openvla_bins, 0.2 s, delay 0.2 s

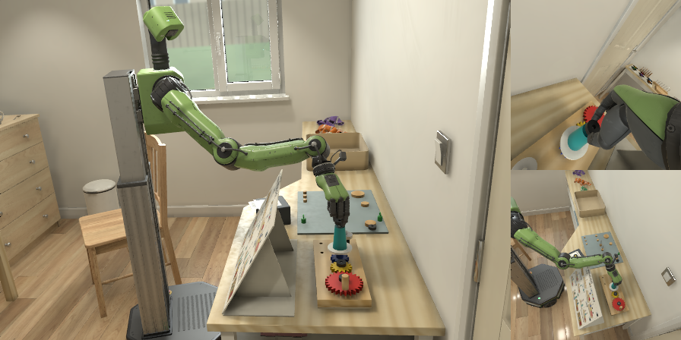R 246 146 1268, 9 95 29, 25 26 -93, 12, tips 12 27 125, 18 63 125, 6 45 69, -11 41 61. Base. Camera 737, -6 -94 -32

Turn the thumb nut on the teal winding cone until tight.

128 128 128 128 128 128 49 128 124 128 128 132 128 128 128 128 128 128 128 128 128 128
